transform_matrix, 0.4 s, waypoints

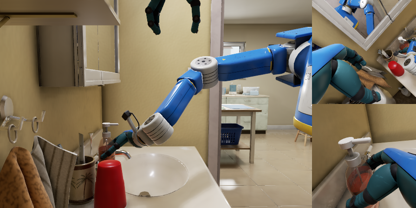R 733 -46 106, 81 13 -57, 15 -99 0, 79, tips 15 0 125, 21 95 126, 4 93 125. L 492 151 464, 0 0 -100, -100 0 0, 70, tips 15 -5 125, 21 -89 125, 4 -90 125. Camera 450 720 349, 15 -98 -10, -99 -15 0
right matrix: 0.566 0.154 0.810 0.733 0.090 -0.988 0.125 -0.046 0.820 0.002 -0.573 0.106; gripper: 0.079; thumb: 0.015 0.000 0.125; index: 0.021 0.095 0.126; middle: 0.004 0.093 0.125
left matrix: 0.001 -1.000 -0.002 0.492 -1.000 -0.001 0.000 0.151 0.000 0.002 -1.000 0.464; gripper: 0.070; thumb: 0.015 -0.005 0.125; index: 0.021 -0.089 0.125; middle: 0.004 -0.090 0.125

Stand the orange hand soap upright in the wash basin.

right gripper: 0.071; thumb: 0.015 0.012 0.126; index: 0.021 0.090 0.127; middle: 0.004 0.086 0.125
left matrix: 0.001 -1.000 -0.001 0.492 -1.000 -0.001 0.000 0.151 0.000 0.001 -1.000 0.464; gripper: 0.061; thumb: 0.015 -0.012 0.125; index: 0.021 -0.082 0.125; middle: 0.004 -0.085 0.125
